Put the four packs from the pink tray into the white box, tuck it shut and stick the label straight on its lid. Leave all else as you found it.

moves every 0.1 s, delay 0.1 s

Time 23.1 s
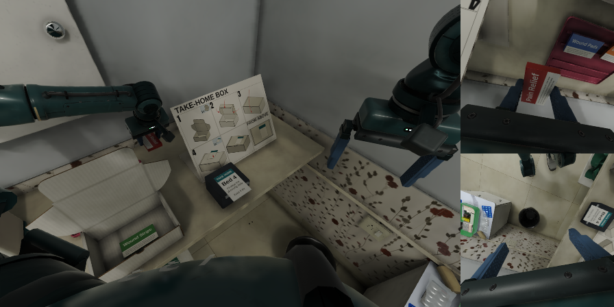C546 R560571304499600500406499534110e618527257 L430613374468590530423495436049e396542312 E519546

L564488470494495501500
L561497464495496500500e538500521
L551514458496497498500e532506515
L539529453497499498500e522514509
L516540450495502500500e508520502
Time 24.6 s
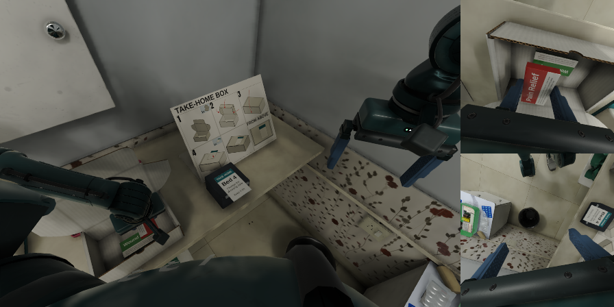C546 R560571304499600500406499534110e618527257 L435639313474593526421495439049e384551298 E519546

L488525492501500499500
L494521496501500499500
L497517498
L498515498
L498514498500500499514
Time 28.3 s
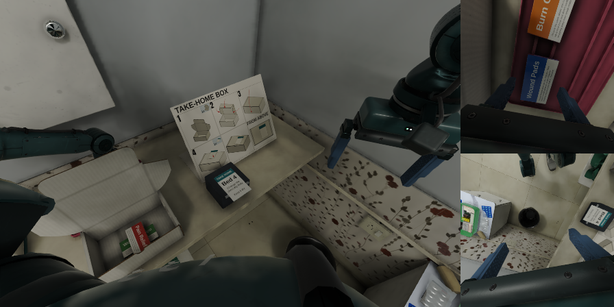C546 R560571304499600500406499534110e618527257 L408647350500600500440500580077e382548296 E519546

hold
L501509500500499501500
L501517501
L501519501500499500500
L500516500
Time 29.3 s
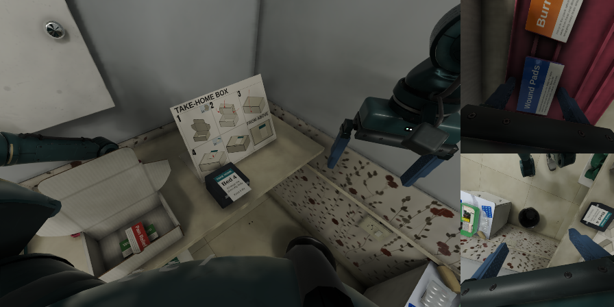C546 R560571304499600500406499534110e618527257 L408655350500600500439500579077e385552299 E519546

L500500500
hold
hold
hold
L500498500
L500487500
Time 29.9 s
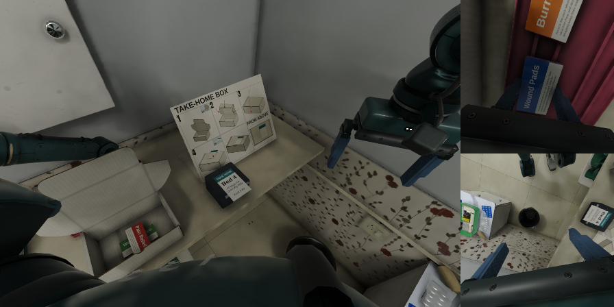C546 R560571304499600500406499534110e618527257 L408655350500600500439500579057e385552299 E519546

L500477500
L500482500
L500493500
hold
hold
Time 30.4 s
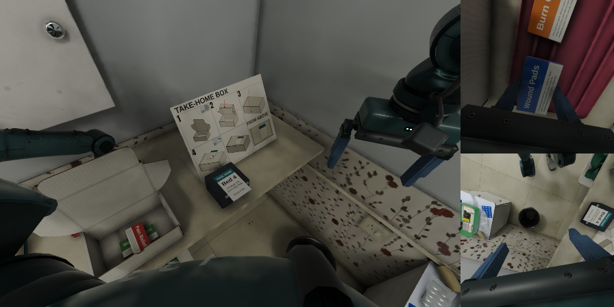C546 R560571304499600500406499534110e618527257 L408648350500600500439500579057e383549296 E519546

L519479512500500501500e505494508
L537459523500500502500
L546447529
L545447525500500502500
L544444521
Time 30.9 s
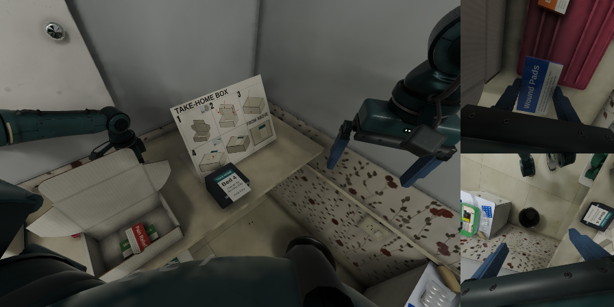C546 R560571304499600500406499534110e618527257 L422632359498600500439499579057e386547301 E519546

L543442515500501501500
L543443502e512483515
L544446487
L545461468501500501500
L545479453502500500500
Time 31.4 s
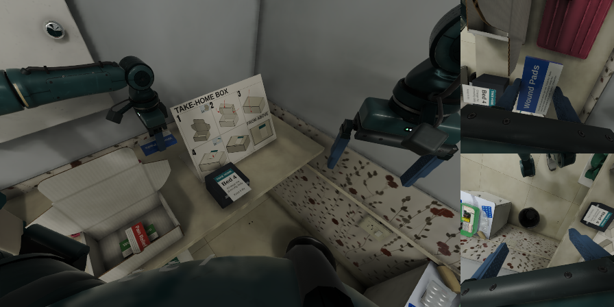C546 R560571304499600500406499534110e618527257 L446603359496600501440497580057e393540309 E519546

L539502444
L531519439
L517534438
L502542440499501499500e490511490
L482545447498501498500
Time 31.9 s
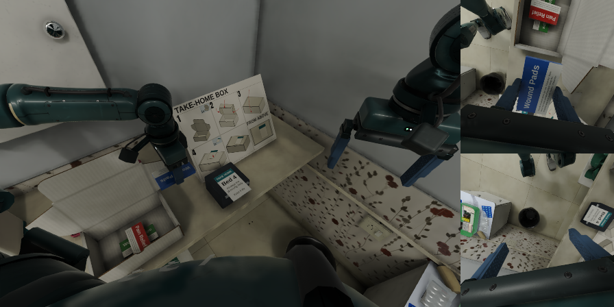C546 R560571304499600500406499534110e618527257 L461607333495600503440495580057e393541309 E519546

L465543454498500498500
L453541464498500498500
L449540472499500498500
L454539481499500498500
L463538487
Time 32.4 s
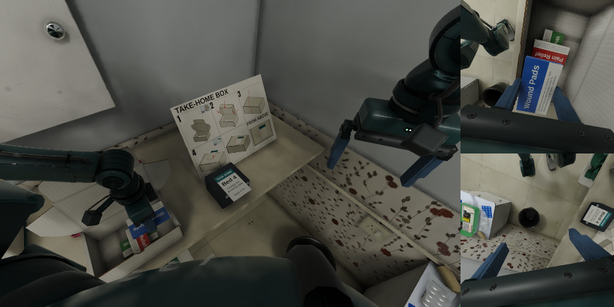C546 R560571304499600500406499534110e618527257 L440632310499600501440499580057e379545290 E519546

L474535493
L484530496
L492523498499500499500
L496518498
L498515499500500500500
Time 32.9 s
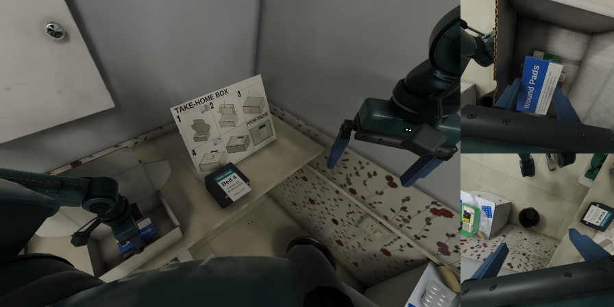C546 R560571304499600500406499534110e618527257 L430648307500600500440500580057e376545285 E519546

L498514500500500500514
L498509500500500500500
hold
hold
hold
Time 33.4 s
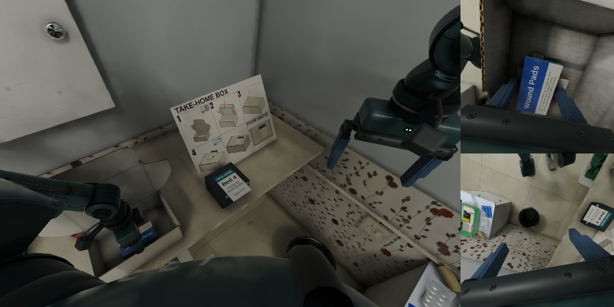C546 R560571304499600500406499534110e618527257 L429653307500600500440500580071e378547288 E519546

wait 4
L501499501
hold
L500500500
hold
L501496500
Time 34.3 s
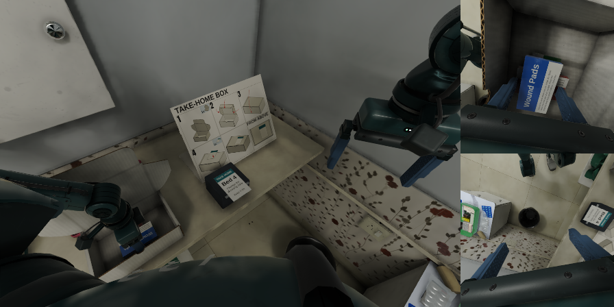C546 R560571304499600500406499534110e618527257 L429652307500600500440500580071e378547288 E519546

L508474503
L517450506501500501506
L530440511
L541442516501499502500
L548447522e522499540
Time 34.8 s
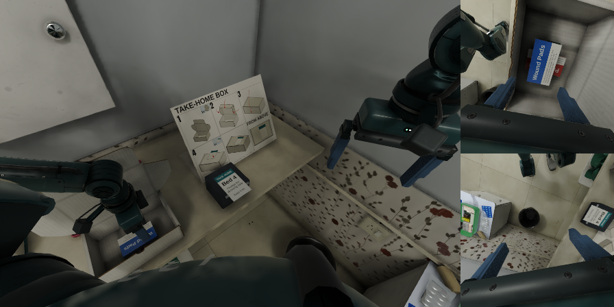C546 R560571304499600500406499534110e618527257 L439632311499600501440499580077e376544285 E519546

L549452527500500502500e529496548
L545454537500500502500
L537458545500499502500
L521463557
L505470565499499501500
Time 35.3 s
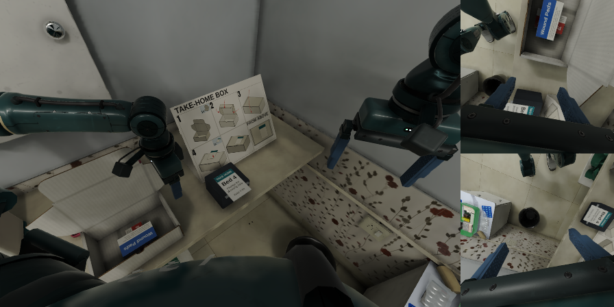C546 R560571304499600500406499534110e618527257 L461608329496600502439496579077e390542307 E519546

L489485568500500501500e515493512
L478499570501501501500e512495510
L467516563502502502500
L459530553503502503500
L451542530503503502500
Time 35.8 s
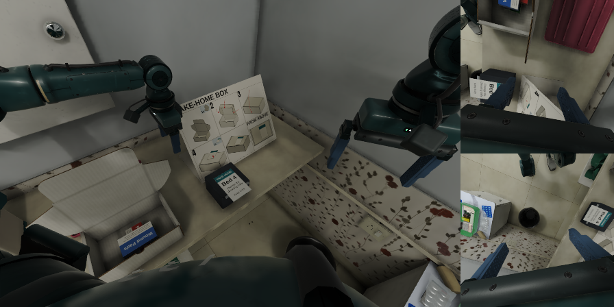C546 R560571304499600500406499534110e618527257 L451606363494600501440495580077e398540314 E519546

L446547507502503501500
L443546485501503500500
L443542471500502499500
L445536463499502498500
L445532459499502498500
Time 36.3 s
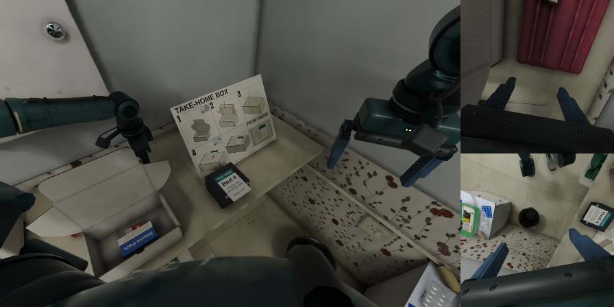C546 R560571304499600500406499534110e618527257 L423628360494600503444495583077e389546304 E519546

L444530456499501498500
L445527456499501498500
L449523459498501498500
L453520463498501498500
L457517467499501498500
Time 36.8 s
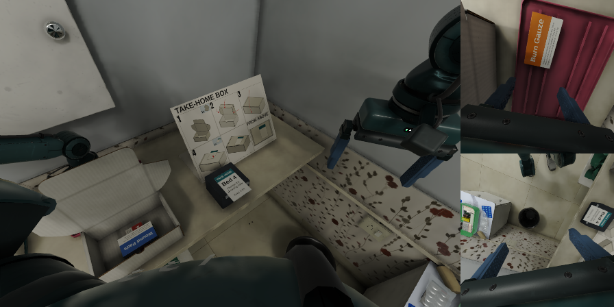C546 R560571304499600500406499534110e618527257 L395643339498600500446499584077e376544284 E519546

L464514473
L479508484500500499500
L493503494
L499500500
hold
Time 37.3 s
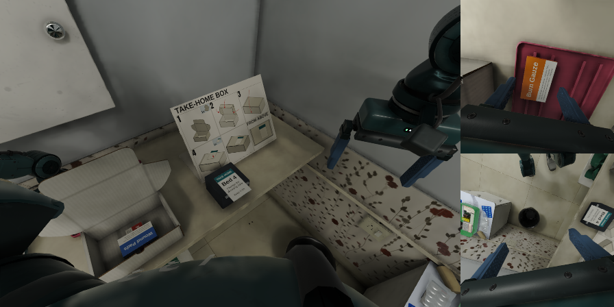C546 R560571304499600500406499534110e618527257 L383647330500600500446500584077e373541277 E519546

L500501501
L501509500
L501517500500499500500
L501520500
L500517500
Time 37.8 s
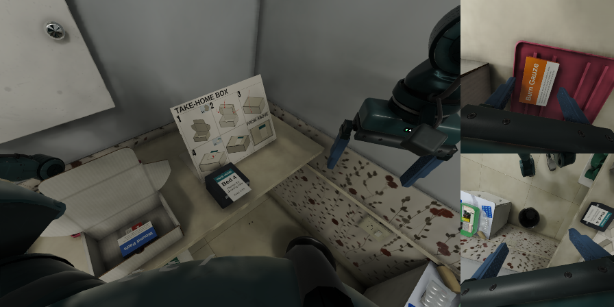C546 R560571304499600500406499534110e618527257 L383652330500600500445500584077e373542279 E519546

L500509500
L500503500
hold
L500500500500500500475
hold
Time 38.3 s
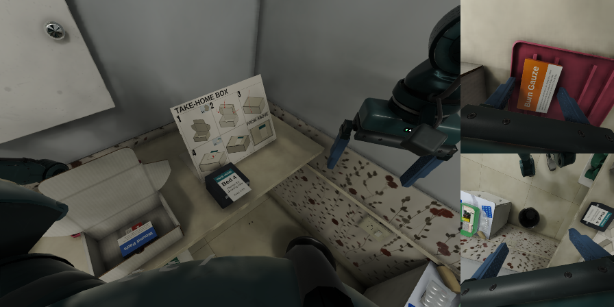C546 R560571304499600500406499534110e618527257 L383656330500600500445500584077e375544282 E519546

hold
hold
hold
hold
L500498500
L500487501
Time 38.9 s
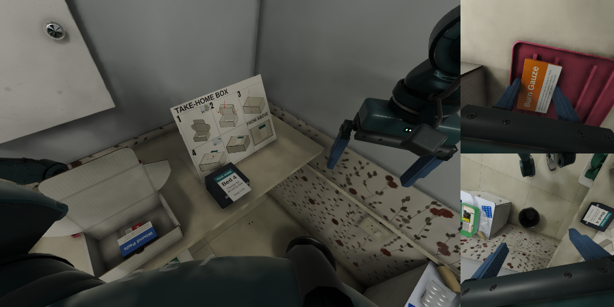C546 R560571304499600500406499534110e618527257 L383655330500600500445500584057e375544282 E519546

L500477501
L500481500
hold
hold
hold
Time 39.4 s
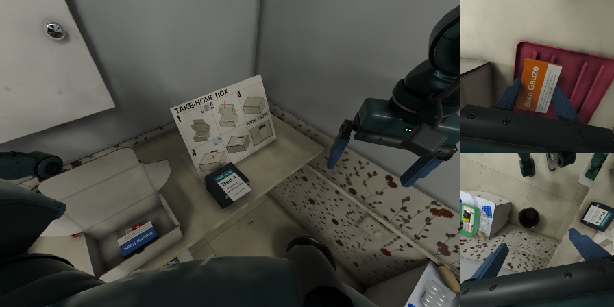C546 R560571304499600500406499534110e618527257 L383649330500600500445500584057e373541278 E519546

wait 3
L501500499
hold
L500500500
hold
hold
L517486516500498504500
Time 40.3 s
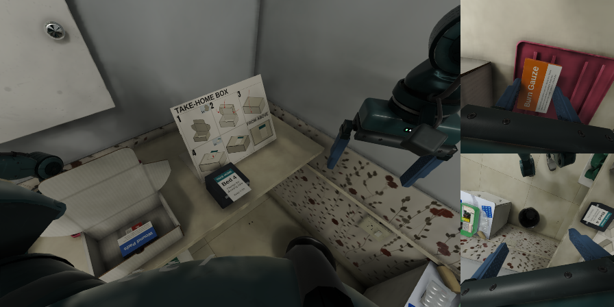C546 R560571304499600500406499534110e618527257 L383649330500600500445500584057e373541278 E519546

L535472532501496507500
L547464542501496507500
L548463541500497506500
L550461540500498505500
L551461537499498504500
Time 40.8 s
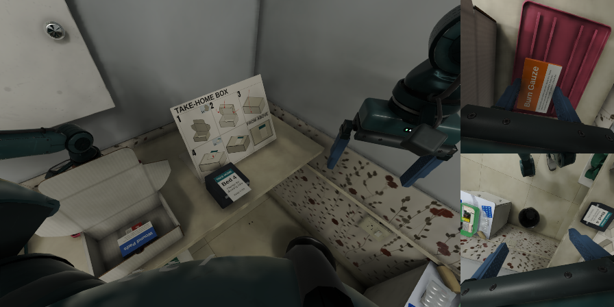C546 R560571304499600500406499534110e618527257 L400635345491600501442494581057e376544286 E519546

L553460534499499503500
L555459530499500502500e527499538
L557459521499500501500
L559458511498500500500
L558462493
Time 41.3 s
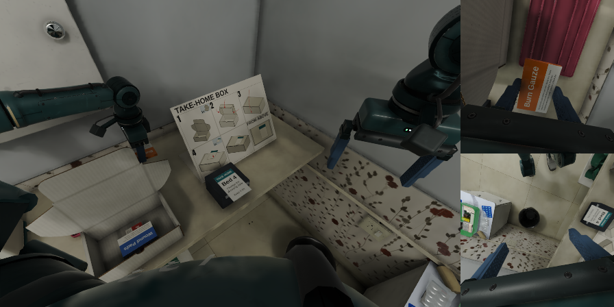C546 R560571304499600500406499534110e618527257 L429614361486599499441493580057e390545305 E519546

L558467475499500498500
L550482456
L539499443500500498500e502500501
L525518436500501499500e494502495
L511531437501502499500
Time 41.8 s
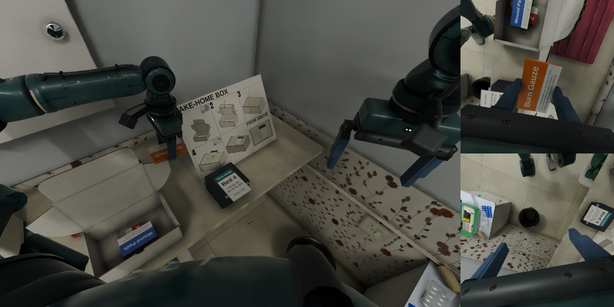C546 R560571304499600500406499534110e618527257 L456602345487599498441494580057e396544312 E519546

L495541440
L481546444500501498500
L465545455500500496500
L456541464500500494500
L453539473500499494500
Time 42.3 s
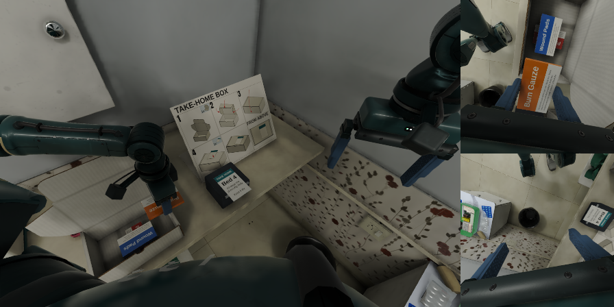C546 R560571304499600500406499534110e618527257 L451621316489599500442493581057e386548301 E519546

L458536483500499494500
L468534490499499495500
L478530494
L487525497500500499500
L493521499500500499500
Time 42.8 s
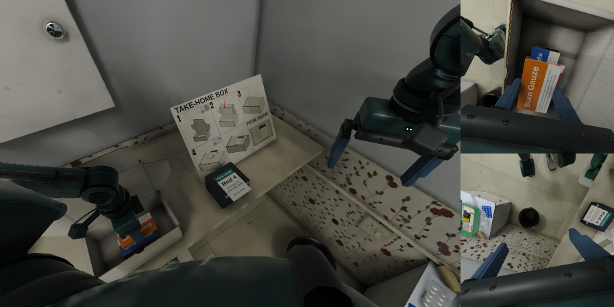C546 R560571304499600500406499534110e618527257 L432640308498600500440499580057e375544283 E519546

L496518499
L498516499500500499513
L499509500
hold
L500500500
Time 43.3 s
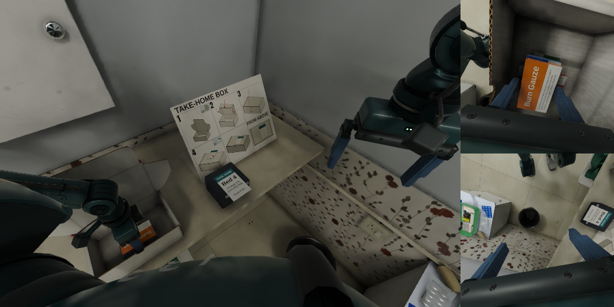C546 R560571304499600500406499534110e618527257 L429649307500600500441500580069e376547285 E519546

hold
hold
L500484500
L501467499
L504459495
L506464492
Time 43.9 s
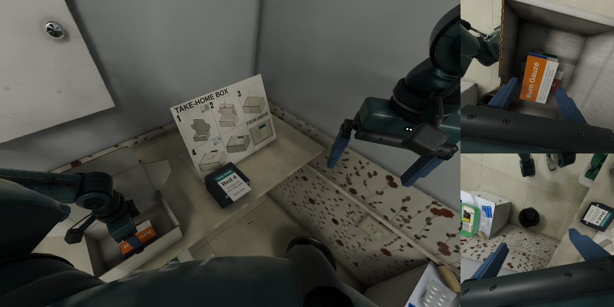C546 R560571304499600500406499534110e618527257 L430640307500600500440500580070e375544282 E519546

L504478495
L501492498
hold
L500500500
hold
hold
L500500501
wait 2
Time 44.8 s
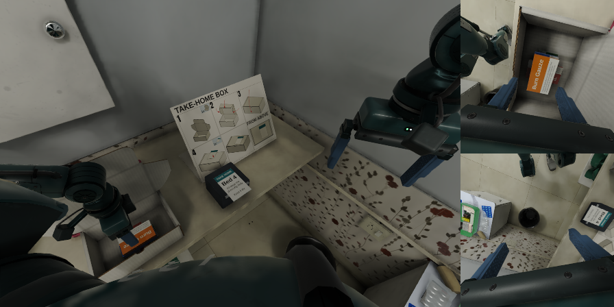C546 R560571304499600500406499534110e618527257 L431633305500600500441500580070e373540277 E519546

hold
B500499502
B500498509
B500497519
B501496529
B501494539
B501492548
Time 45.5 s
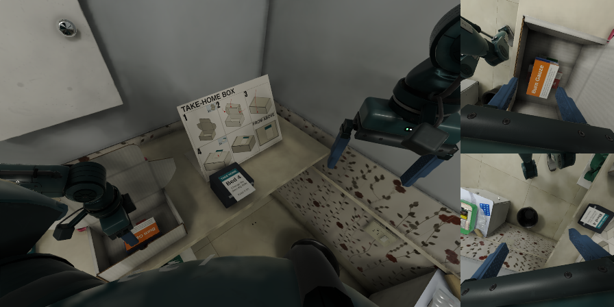C546 R560571304499600500406499534110e618527257 L431633305500600500441500580070e373540277 E519546

B501491556
B502490563
B502489569
B503488574
B503487579
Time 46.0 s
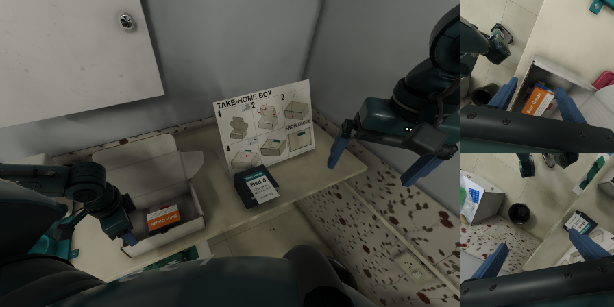C546 R560571304499600500406499534110e618527257 L431633305500600500441500580070e373540277 E519546

B503487582
B502487583
B503487582
B503487581
B503488579
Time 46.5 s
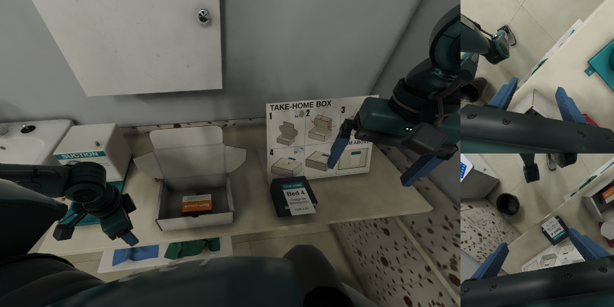C546 R560571304499600500406499534110e618527257 L431633305500600500441500580070e373540277 E519546

B502488577
B502489571
B502489566
B502490560
B501492552
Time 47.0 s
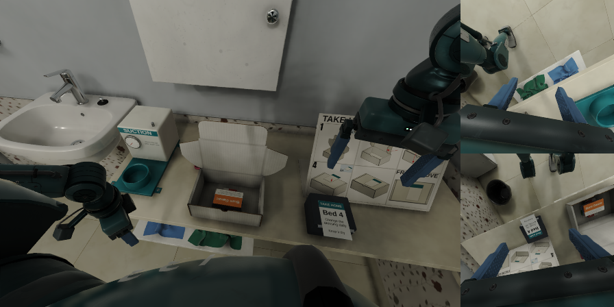C546 R560571304499600500406499534110e618527257 L431633305500600500441500580070e373540277 E519546

B501494542
B501495533
B501496524
B500497515
hold
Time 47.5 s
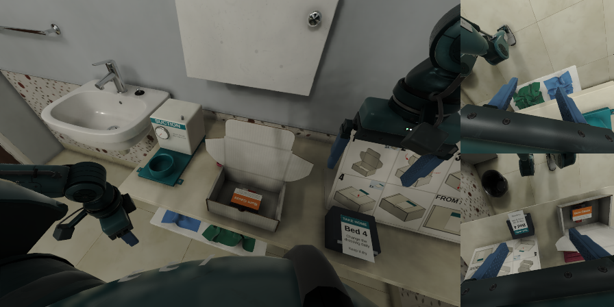C546 R560571304499600500406499534110e618527257 L431633305500600500441500580070e373540277 E519546

hold
hold
hold
hold
R500509511498513503460 L512495524501507494462
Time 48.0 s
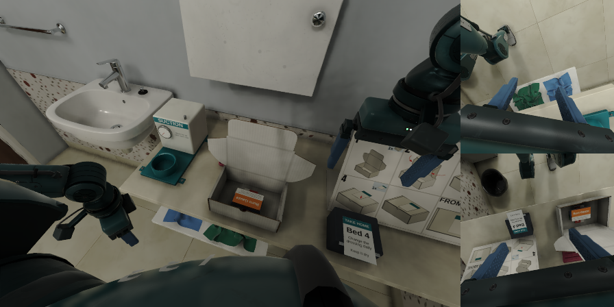C546 R560571304499600500406499534110e618527257 L431633305500600500441500580070e373540277 E519546

R499519523497525506460 L525489549503514488500
R498524529496531508460 L535486564504519483500
R499523526497531507460 L537485564503522480500
R499521524497531506460 L539483564504525478500
R498522524497531506460 L539483564504525477500
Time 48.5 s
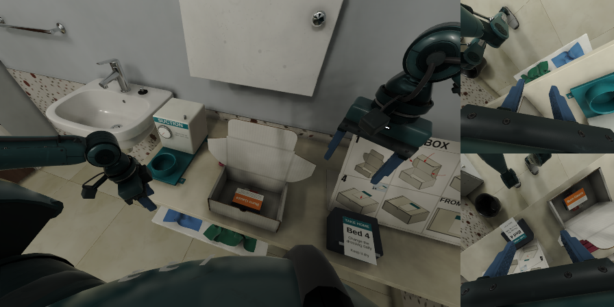C546 R560579314489599497428494569077e616532261 L444627328523597500464508593041e377544287 E519546

R498522525497531506464 L540484564504525477500e528515540
R499522525497531506500 L540484563504525477500e537517545
R499520525498530506500 L537484556504523479500
R498520524498529506500e495509507 L534485550503521481500
R499521526497529506500 L529488541502518483500
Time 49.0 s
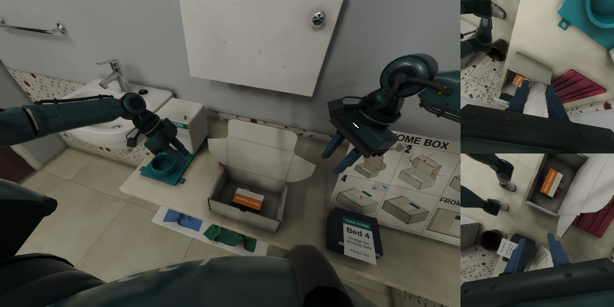C546 R560590328477597501477494597032e613539265 L465618361558580487512508599032e394553308 E519546

R500523528497530507500 L525489535502515485500
R501525529498529507500 L515494521501510491500
R503522527498526506500 L506498508
R502515518499517503500 L500500501501500500500
R501506508500507501500
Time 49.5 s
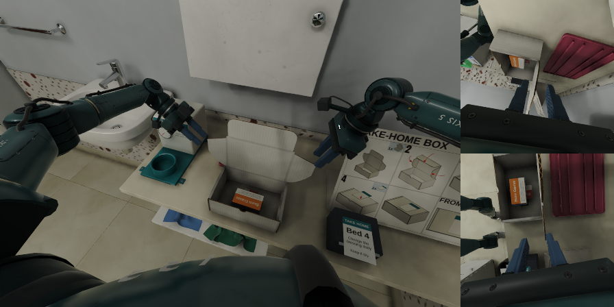C546 R560603342468594510529500596032e609546269 L475614375570566473535501594032e414560321 E519546

hold
hold
R498507501 L504506498
R497515503 L509511495
R495520504500499500500 L514514494
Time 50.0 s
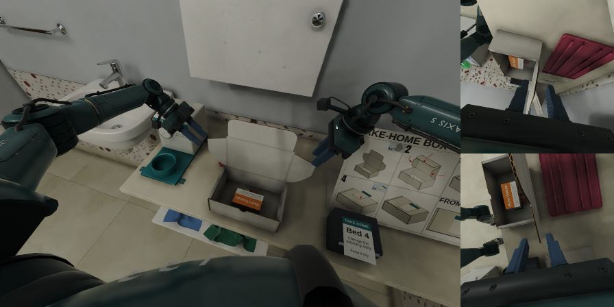C546 R560605345468594512535500594032e608547270 L476614375570567475534500594032e414560320 E519546

R494521504 L515514494
R493522503 L515515494
R493520502500500500478 L514514495500500500468
R495513501 L510509497
hold
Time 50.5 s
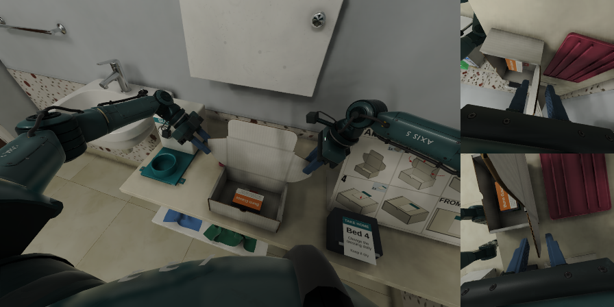C546 R557616346468594511534500594026e604553272 L484622372570567474535500594027e417564320 E519546

hold
hold
hold
R500500499500502500500 L499500499500498500500
R498499496500512500500 L498500495500489500500e477495491
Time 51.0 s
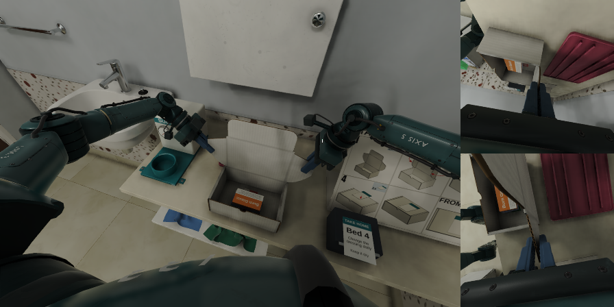C546 R557617346468594512534500594010e604553273 L484623372570567474534500594002e417565320 E519546

R496499493501522500500 L498500491500480500500
R494499491501527500500e512491491 L498500488500475500500
R494500491500528500500 L499500488500474500500
R493500492500529500500 L500499489500474500500
R492500493500528500500 L501499489499475500500
